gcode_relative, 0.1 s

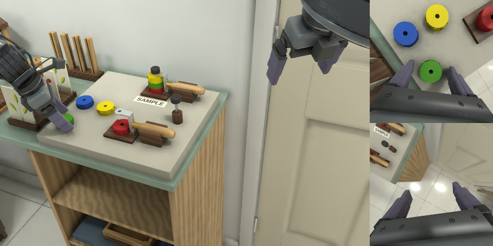R 364 -490 1148, 31 20 -93, 61 -79 3, 94. L 327 90 912, 28 -26 -92, -69 -73 0, 76. Base. Camera -272 -550 1514, 71 34 -62, 39 -92 -5

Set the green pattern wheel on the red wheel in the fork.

T2 G91 G1 X0.0 Y0.0 Z0.0 A0.0 B0.0 C0.0 S36.2
